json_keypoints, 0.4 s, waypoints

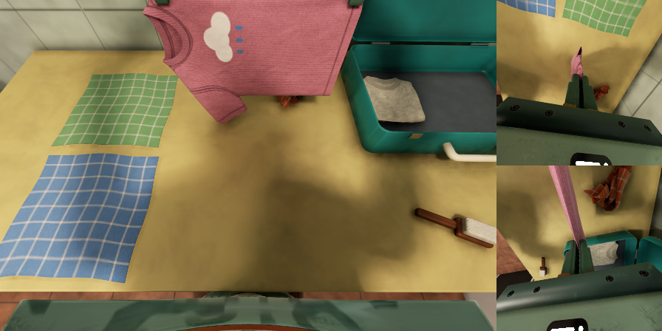R 586 -166 1075, 0 -1 -100, 100 1 0, 4. L 585 135 1077, 0 -1 -100, 100 -1 0, 4. Base. Head 0 60. Camera 185 0 1237, 50 0 -87, 0 -100 0
{"right": {"points": [585.9, -165.7, 1194.9, 574.2, -166.6, 1074.9, 597.8, -166.4, 1074.9]}, "left": {"points": [584.9, 135.6, 1197.2, 596.9, 134.4, 1077.3, 573.4, 134.7, 1077.2]}, "base": [0.0, 0.0, 0.000], "head": [0.002, 1.048]}

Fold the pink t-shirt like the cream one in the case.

{"right": {"points": [618.2, -165.9, 1191.8, 608.1, -166.8, 1071.8, 628.4, -166.7, 1071.8]}, "left": {"points": [616.9, 134.9, 1194.2, 627.5, 134.0, 1074.2, 607.1, 134.2, 1074.2]}}
